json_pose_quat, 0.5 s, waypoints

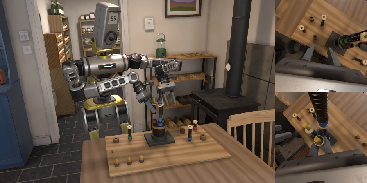R 469 137 196, 37 40 -83, 73 -68 0, 18. L 414 280 188, 48 3 -88, 6 -100 0, 45. Base. Camera 1415 -381 658, -87 39 -31, 42 91 -4
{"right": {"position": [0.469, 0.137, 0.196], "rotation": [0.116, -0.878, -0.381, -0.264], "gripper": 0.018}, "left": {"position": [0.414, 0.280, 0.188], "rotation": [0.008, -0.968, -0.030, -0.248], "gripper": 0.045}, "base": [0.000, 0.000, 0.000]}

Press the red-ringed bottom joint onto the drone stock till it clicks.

{"right": {"position": [0.471, 0.138, 0.190], "rotation": [0.118, -0.879, -0.378, -0.266], "gripper": 0.000}}
